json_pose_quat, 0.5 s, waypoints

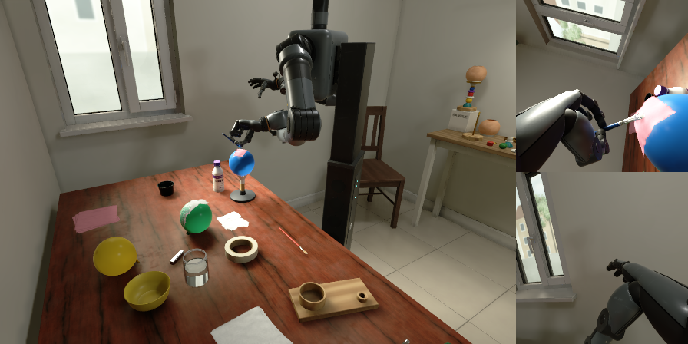R 533 -318 402, 67 48 -56, 72 -61 34, 96, tips 17 -36 107, 32 130 106, 6 131 107, -20 131 104. L 302 252 278, 32 66 -67, -89 -4 -46, 0, tips 17 -37 107, 24 -52 109, 6 -45 63, -14 -43 56. Base. Camera -357 1213 648, 45 -80 -40, -87 -49 -1
{"right": {"position": [0.533, -0.318, 0.402], "rotation": [0.044, -0.768, -0.439, -0.465], "gripper": 0.096, "thumb": [0.017, -0.036, 0.107], "index": [0.032, 0.130, 0.106], "middle": [0.006, 0.131, 0.107], "ring": [-0.020, 0.131, 0.104]}, "left": {"position": [0.302, 0.252, 0.278], "rotation": [0.394, -0.714, 0.572, 0.089], "gripper": 0.000, "thumb": [0.017, -0.037, 0.107], "index": [0.024, -0.052, 0.109], "middle": [0.006, -0.045, 0.063], "ring": [-0.014, -0.043, 0.056]}, "base": [0.000, 0.000, 0.000]}

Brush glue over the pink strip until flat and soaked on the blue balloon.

{"right": {"thumb": [0.016, -0.037, 0.105], "index": [0.032, 0.129, 0.107]}, "left": {"position": [0.307, 0.224, 0.285], "rotation": [0.456, -0.665, 0.567, 0.166], "thumb": [0.018, -0.040, 0.106], "index": [0.023, -0.048, 0.106], "ring": [-0.014, -0.043, 0.057]}}
